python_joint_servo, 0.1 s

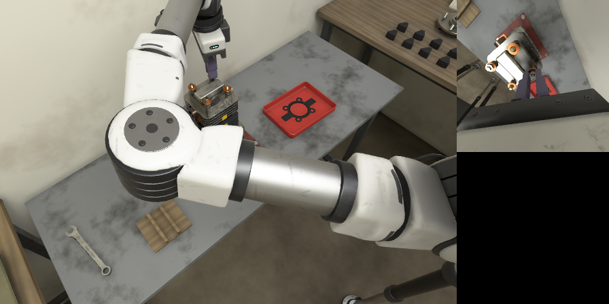R joints -48 99 87 98 81 91 -118, 763 -12 976, 1 -1 -100, 93 -38 1, 12. Torso joints 647. Base. Camera 305 287 1458, 45 -32 -84, -63 -77 -4
arm.servo_j([-0.843, 1.730, 1.524, 1.707, 1.409, 1.584, -2.054])
arm.gripper.move(0.012)
torso.move(0.647)
base.move(0.000, 0.000, 0.000)

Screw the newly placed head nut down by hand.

arm.servo_j([-0.839, 1.713, 1.510, 1.705, 1.426, 1.606, -1.560])
arm.gripper.move(0.000)
